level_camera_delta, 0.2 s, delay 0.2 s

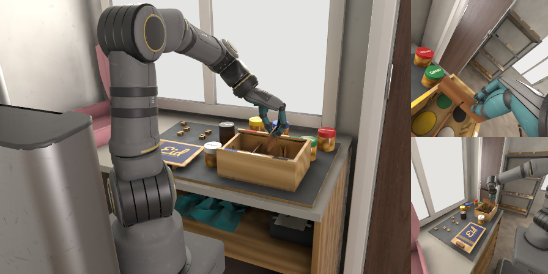R 143 365 852, 11 99 5, 86 -6 -50, 0, tips 12 33 104, 20 44 106, 5 45 105. Base. Camera 500, -2 40 92, 100 6 0

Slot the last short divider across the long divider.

R498515498502503496500t501511496i498494498m500494497
